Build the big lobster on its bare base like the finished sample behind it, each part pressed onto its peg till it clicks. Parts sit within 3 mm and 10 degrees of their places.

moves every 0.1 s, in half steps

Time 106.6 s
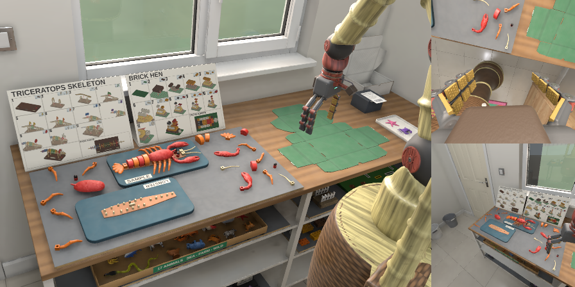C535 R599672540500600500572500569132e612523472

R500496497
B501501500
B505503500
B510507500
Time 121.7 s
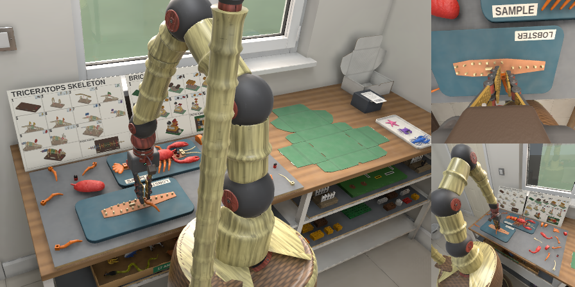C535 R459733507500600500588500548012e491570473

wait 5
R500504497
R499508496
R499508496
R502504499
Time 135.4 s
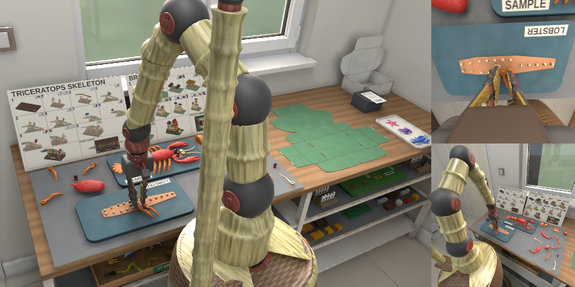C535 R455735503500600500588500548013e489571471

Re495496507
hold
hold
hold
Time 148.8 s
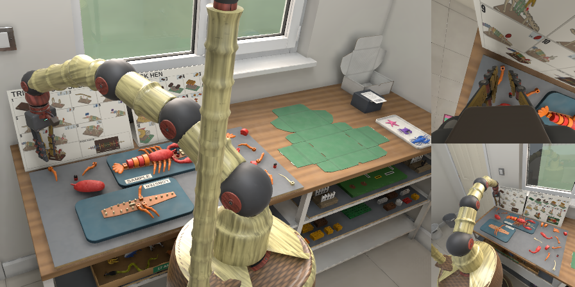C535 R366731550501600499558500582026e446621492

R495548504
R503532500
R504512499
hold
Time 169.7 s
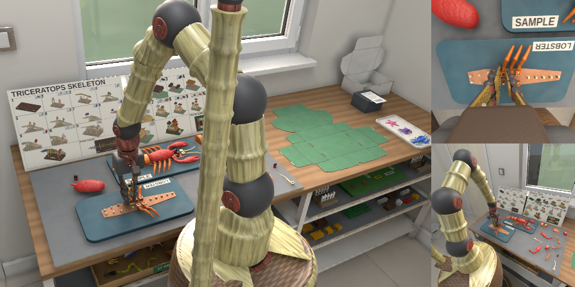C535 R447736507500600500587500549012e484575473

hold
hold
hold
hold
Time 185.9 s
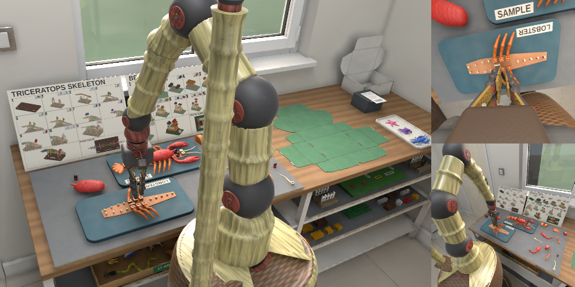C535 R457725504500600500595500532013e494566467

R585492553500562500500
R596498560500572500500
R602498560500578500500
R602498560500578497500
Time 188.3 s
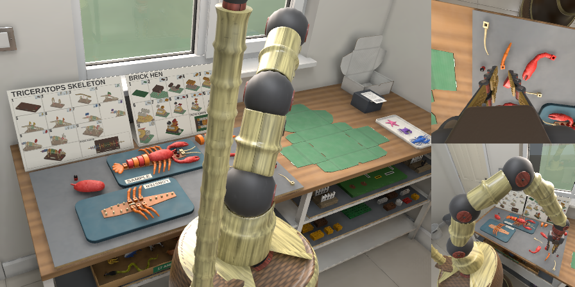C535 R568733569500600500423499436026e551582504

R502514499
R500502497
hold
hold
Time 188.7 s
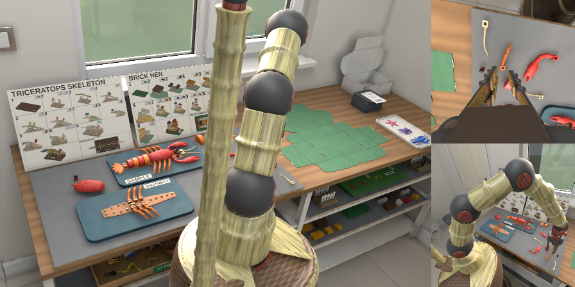C535 R568734569500600500424500436026e551583505

hold
hold
R500496497
R499496496
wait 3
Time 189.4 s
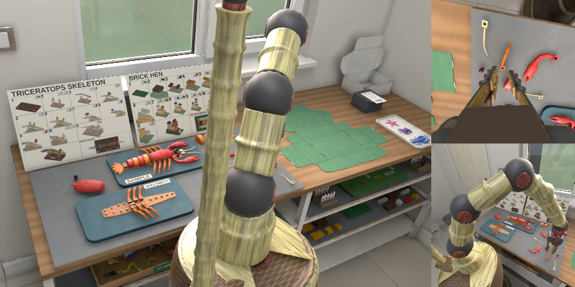C535 R568734569500600500424500436026e551583505

R500510497
R502524496500502500500
R502532496
R500528497
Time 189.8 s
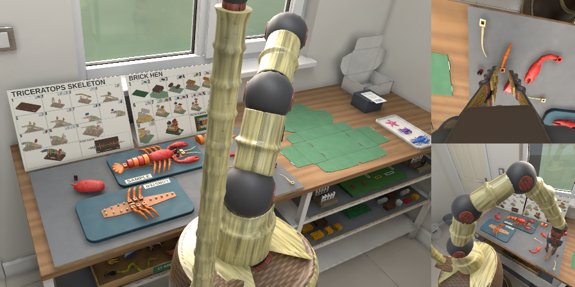C535 R568739569500600500423500436026e552586507

R500518497
R500508497
hold
R500498497
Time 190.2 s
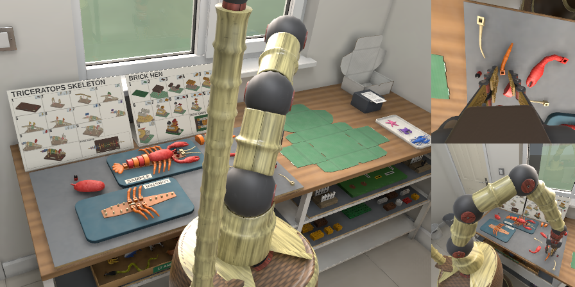C535 R568742569500600500423500436026e552588508

R499496498500500500474
hold
hold
hold
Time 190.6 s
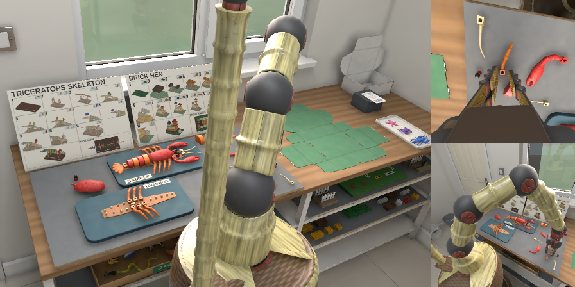C535 R568742569500600500423500436025e552588509

hold
hold
hold
hold
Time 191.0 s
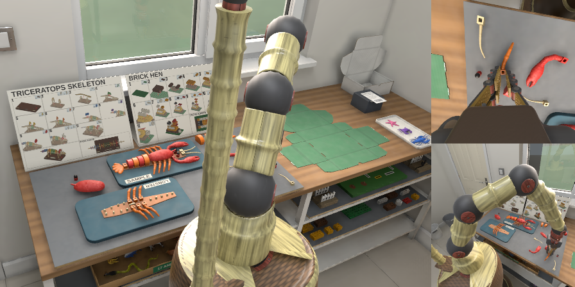C535 R568742569500600500423500436012e552588508

hold
hold
R500478497
R499456496
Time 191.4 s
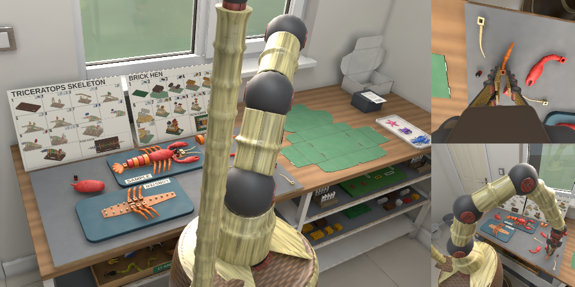C535 R568740569500600500423500436012e552587508

R495432494502496499500
R484420487500490500500
R458428476498476501500
R432450461498460501500
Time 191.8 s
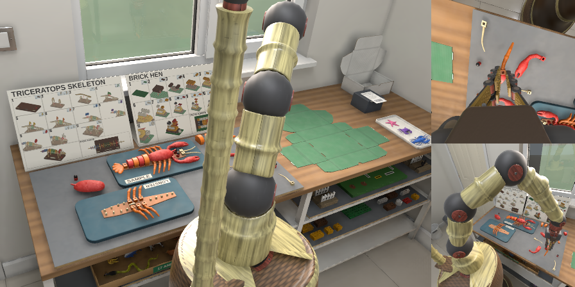C535 R562725565500600500432500427012e548577499

R409476449499446498500
R398490443500438500500
R394498441498434501500
R395496440498432501500
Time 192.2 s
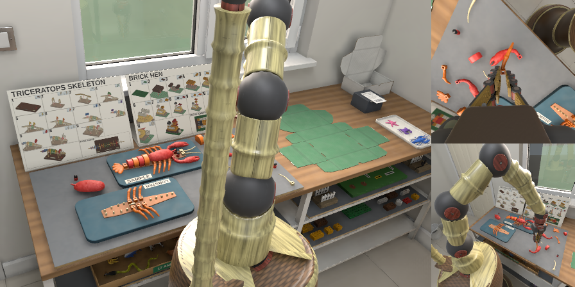C535 R540723554501600500472501404012e537571491

R395498440498430501500
R395498440500430503500
R392498440500428503500
R394498438497426503500
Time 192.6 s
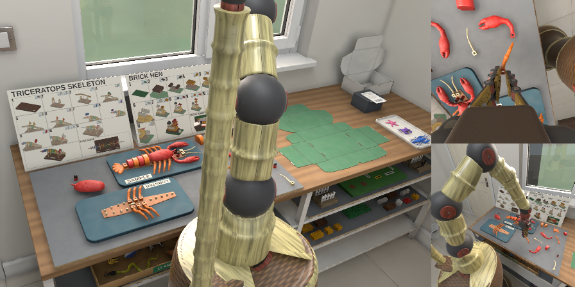C535 R517723542501600501525501403012e526567484

R394498441498426501500
R394498441498424501500
R392496440498424501500
R392498440498424504500
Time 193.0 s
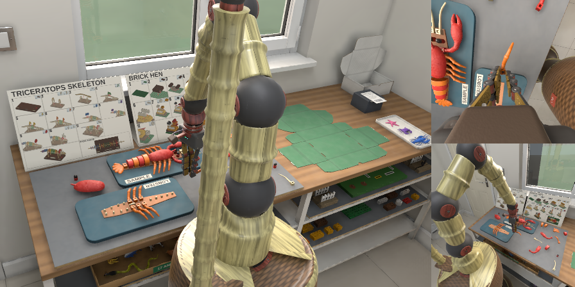C535 R493723530502600501573499432012e514565478

R392498440498422504500
R394498438497422503500
R394498441498422501500
R394498441498422501500
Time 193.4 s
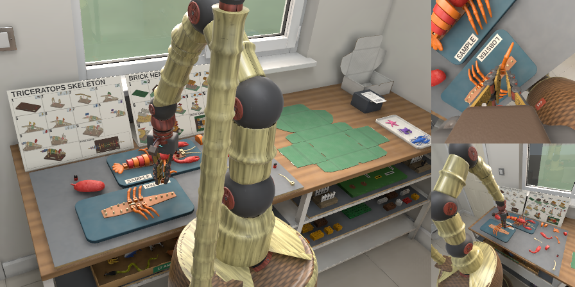C535 R470723518501600501599499484012e504565472

R394498441497424503500
R395498443497426503500
R405498448498432504500
R422498456498444504500
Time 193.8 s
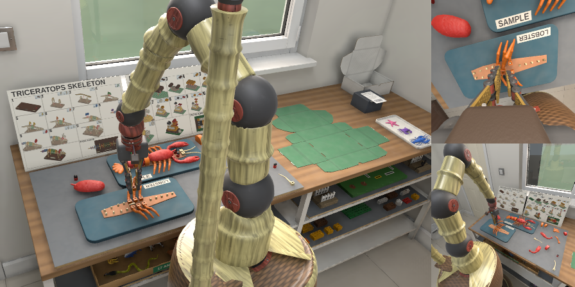C535 R449724506501600501594499535012e493567467

R450498472498464504500
R475504487498480501500
R492524497
R497544500
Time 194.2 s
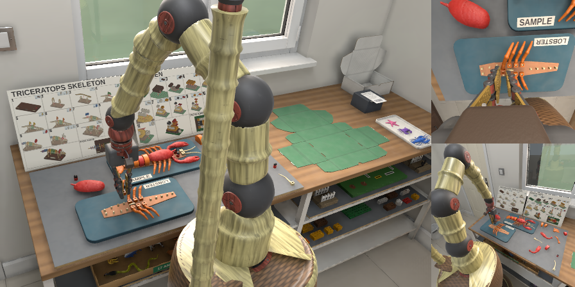C535 R443727503501600500588500547012e488569467

R500544500
R503530500
R503512500
hold
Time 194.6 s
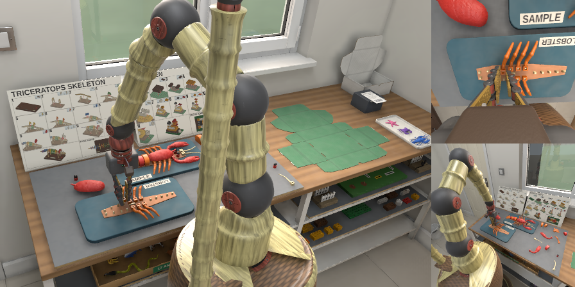C535 R443734503500600500588500547012e484573470

hold
hold
hold
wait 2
R504496502
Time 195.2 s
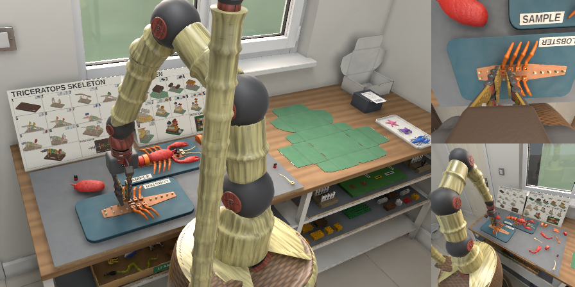C535 R443733503500600500588500547012e484573470

hold
hold
hold
R503502500
R503506500
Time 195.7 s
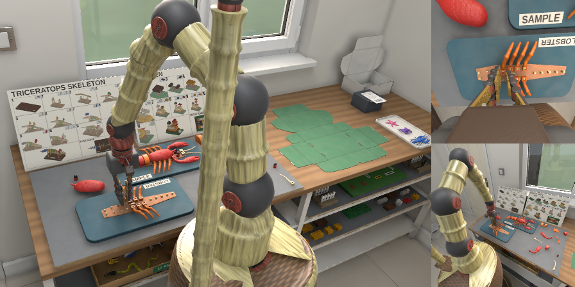C535 R443734504500600500588500547012e484574470

R503508500
R501506502
R503504500
R504504499
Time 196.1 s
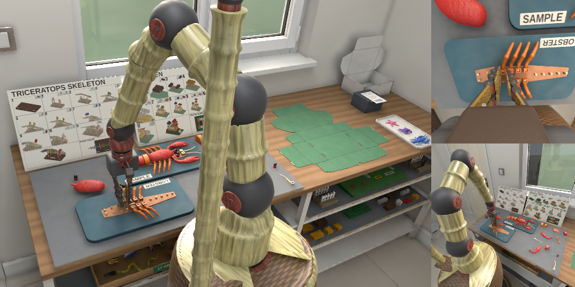C535 R443736504500600500588500547012e483575471

hold
hold
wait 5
R504498499
hold
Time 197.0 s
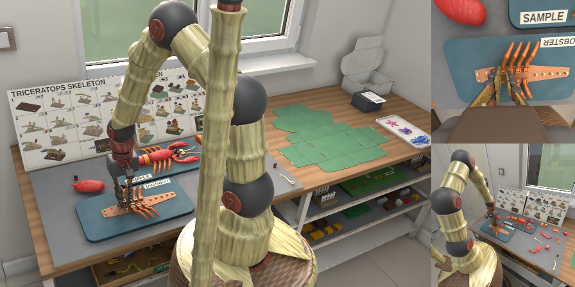C535 R443736504500600500588500547012e483575471

hold
R504496499500500500510
R504496499500500500507
hold
hold
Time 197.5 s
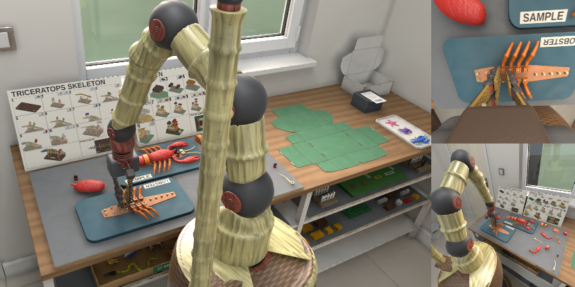C535 R444736504500600500588500547017e483575471

hold
hold
R501494502
R501488502
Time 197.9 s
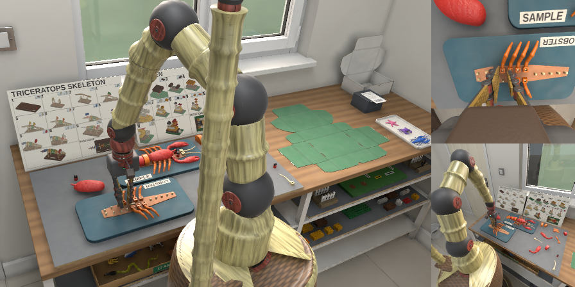C535 R444736504500600500588500547019e483575471

R502486499500500500481
hold
hold
hold
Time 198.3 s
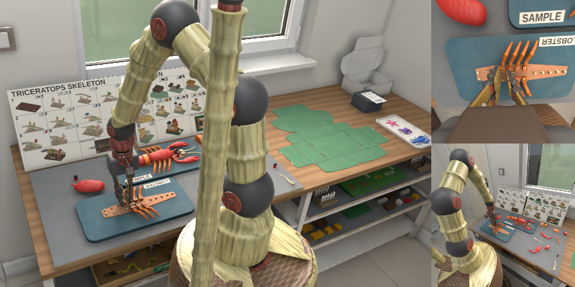C535 R444735503500600500588500547011e484574470

hold
hold
hold
hold
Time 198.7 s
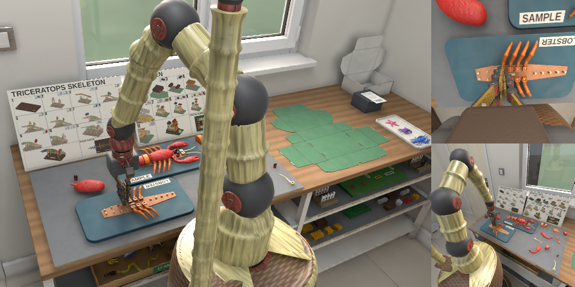C535 R443735503500600500588500547000e484574470

R503500503
R501508504
R501514504
R501516502
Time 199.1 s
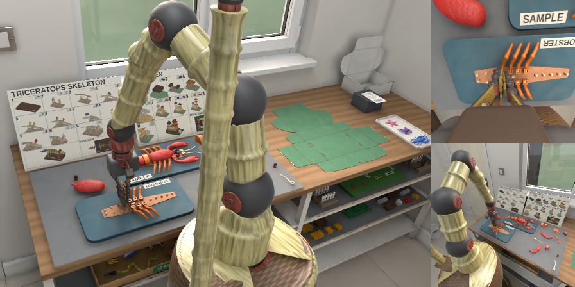C535 R443737504500600500588500547000e483575472

R504512499
hold
hold
R504492499
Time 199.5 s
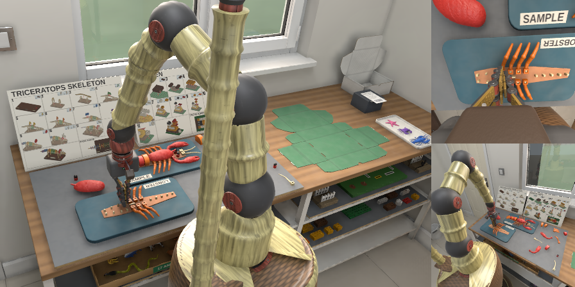C535 R443737504500600500588500547000e482576472

R506472500500500500520
R510446505
R518432511
R537448531
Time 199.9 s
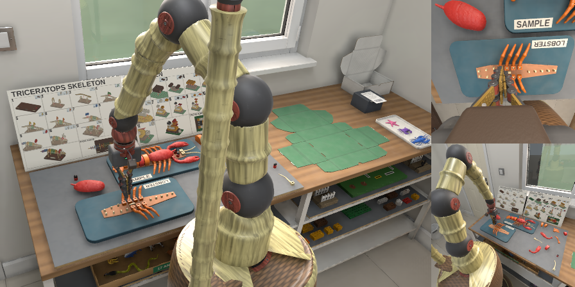C535 R446726506499600501588500547000e488570468

R560474551
R580492568
R589496579
R595498582
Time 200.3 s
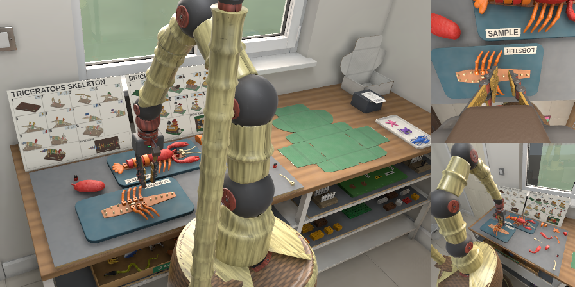C535 R463725521499600500588501547026e497568474

R596498581
R595498579
R593498581
R595498582502498499500
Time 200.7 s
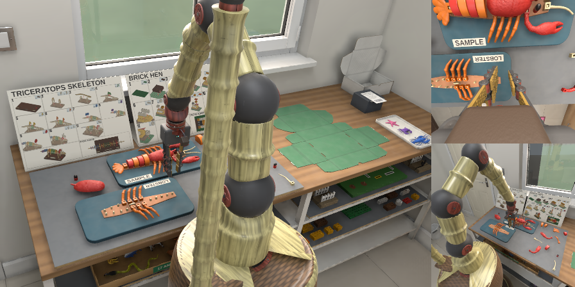C535 R483725538499600499588501548026e507569482

R595498582
R593496581502496496500
R593496581502494496500
R593498581502494499500
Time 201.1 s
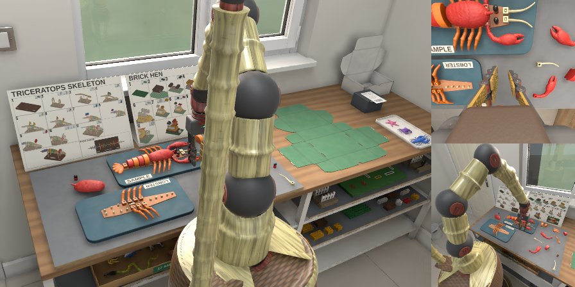C535 R504725555499600499586501551026e517572491

R595498579502494499500
R593498581503492497500
R592498579503490497500
R592496579503490497500
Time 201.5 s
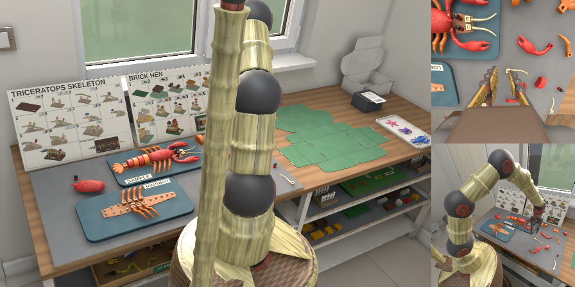C535 R524725572499600499583501556026e527577501

R592496579502488499500
R592496579502486499500
R592496579502486499500
R591496578503486497500
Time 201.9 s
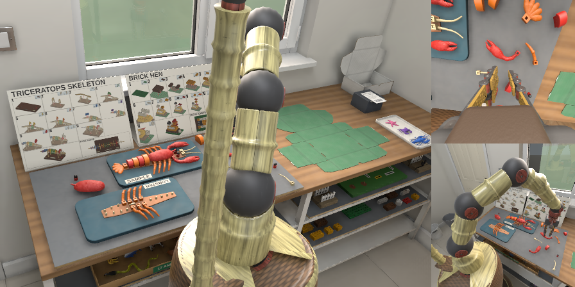C535 R544725590499600499577502564026e537585510

R589498576503486497500
R581502570502486499500
R568510557502488499500
R544532536503492497500
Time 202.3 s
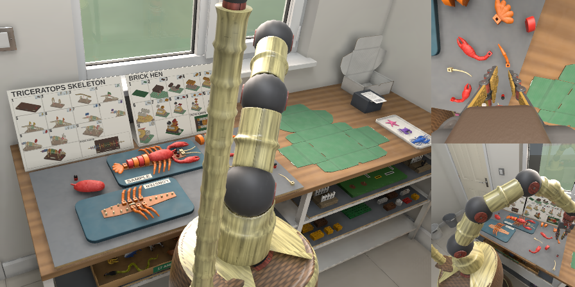C535 R561727604499600499571501571026e546595519

R522552516503496497500
R507550505
R500532500
R497512497
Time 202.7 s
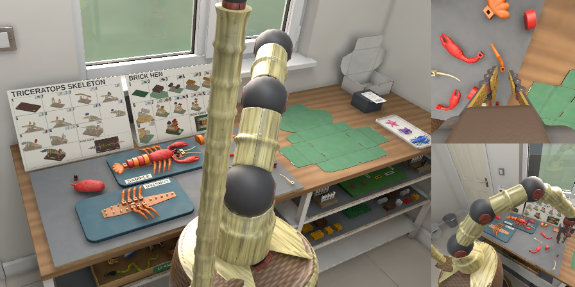C535 R563737605500600500570500572026e548603523

Re503504513
R500496497
hold
R500500497
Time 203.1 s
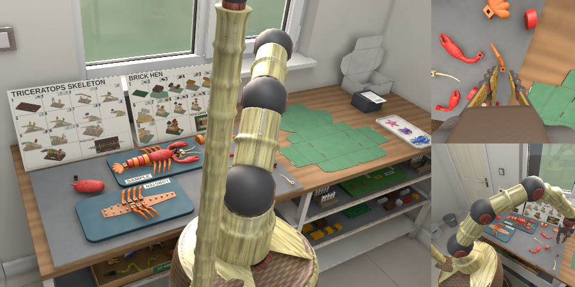C535 R563737605500600500570500572026e548602523

R500512497500498500500
R500526497
R502524499
R502510499
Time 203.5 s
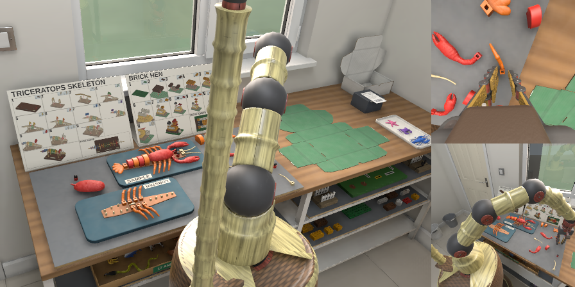C535 R563742605500600500569500572026e549605525

hold
hold
hold
R500498497500500500474
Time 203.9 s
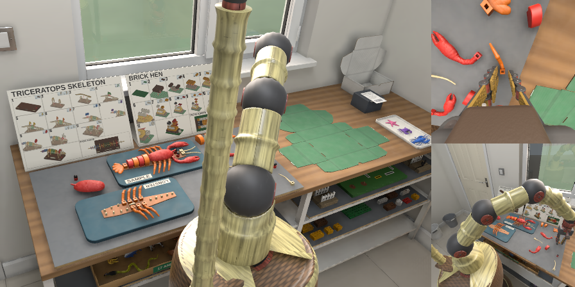C535 R563742605500600500569500572026e549605525

hold
hold
hold
hold
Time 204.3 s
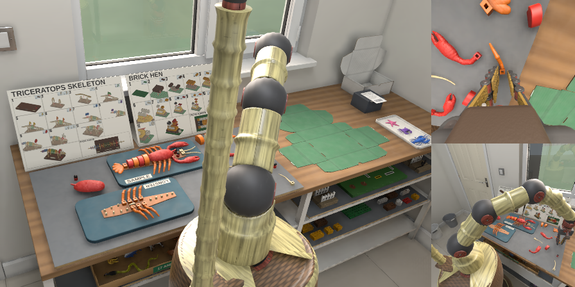C535 R563742605500600500569500572018e549606525

hold
hold
hold
hold
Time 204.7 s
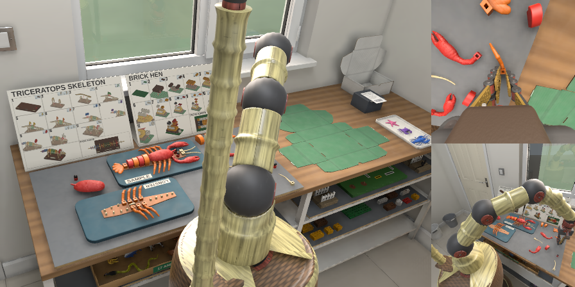C535 R563742605500600500569500572012e549606525

hold
hold
hold
R496494495
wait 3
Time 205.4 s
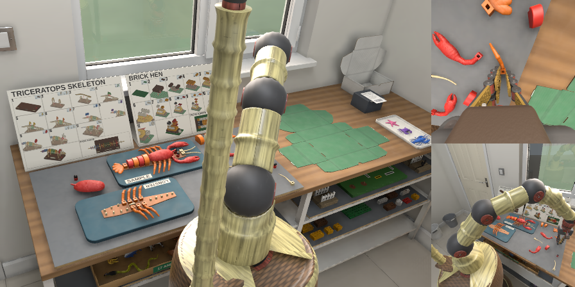C535 R562742605500600500569500572012e548605525

hold
R500478497
R499456496
R493430492500498500500
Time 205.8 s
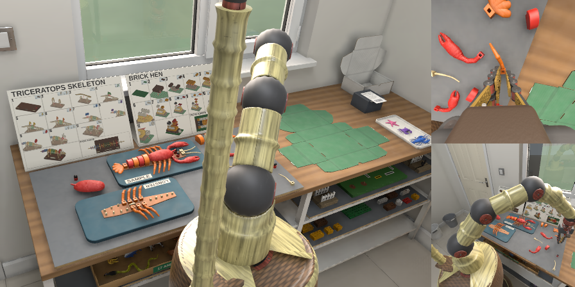C535 R562737605500600500569500572012e548602523

R486418483500492500500
R464426465500480500500
R442448445500466500500
R424474428498456501500
